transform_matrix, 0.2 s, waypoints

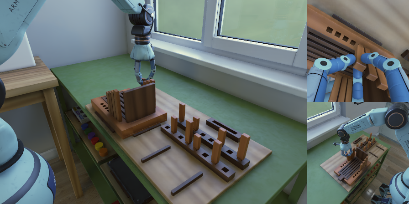R 489 156 148, -6 -4 -100, 2 -100 4, 13, tips 0 -14 146, 13 7 146, -13 7 146. Base. Camera 72 -510 466, 51 72 -47, 81 -58 -2
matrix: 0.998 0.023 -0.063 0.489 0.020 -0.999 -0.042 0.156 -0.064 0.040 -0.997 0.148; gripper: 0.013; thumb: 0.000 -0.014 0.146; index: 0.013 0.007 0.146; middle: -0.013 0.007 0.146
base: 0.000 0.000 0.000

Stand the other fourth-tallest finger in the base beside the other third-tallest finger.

matrix: 1.000 0.022 -0.005 0.479 0.022 -1.000 0.022 0.145 -0.004 -0.022 -1.000 0.136; gripper: 0.000; thumb: 0.000 -0.012 0.145; index: 0.006 0.006 0.143; middle: -0.006 0.006 0.143
base: 0.001 0.000 0.000
